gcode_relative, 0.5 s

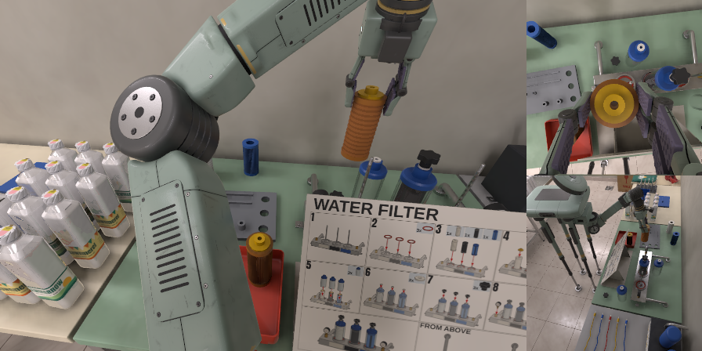R 678 -199 385, 34 -9 -94, -25 -97 0, 55. Base. Camera 243 -1 545, 79 -1 -61, -1 -100 0

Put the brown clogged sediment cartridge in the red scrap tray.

G91 G1 X-39.2 Y103.3 Z-31.4 A0.1 B0.1 C-13.8 S49.3
